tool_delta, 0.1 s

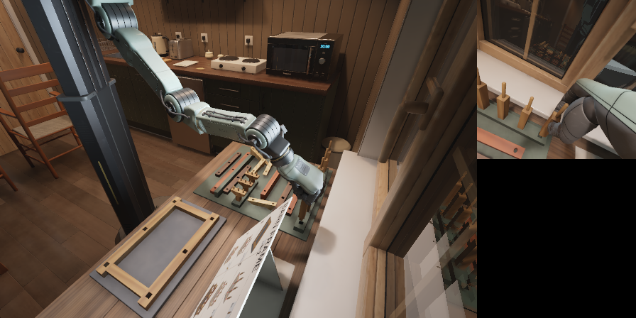R 199 494 499, 12 98 14, 85 -2 -53, 5, tips 20 39 148, 21 72 150, 8 54 76, -14 46 70. Base. Camera 594, -1 57 82, 100 2 0

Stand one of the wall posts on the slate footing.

R489488484500500500495t502519493i503482494m500500501r500500500 B500500500
